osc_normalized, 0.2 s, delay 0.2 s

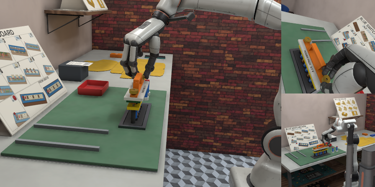R 541 -63 132, 1 -1 -100, 79 61 0, 18, tips 22 48 176, 33 86 177, 9 87 177, -14 61 79, -31 60 72. Base. Camera 439 895 368, 10 -95 -30, -99 -12 4

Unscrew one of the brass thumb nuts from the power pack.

[0.000, 0.000, 0.000, -0.002, -0.001, -0.056, 0.94, -0.001, -0.073, 0.021, 0.006, 0.030, 0.002, 0.001, 0.043, 0.013, 0.000, 0.000, 0.000, 0.000, 0.000, 0.000, 0.000, 0.000, 0.000]
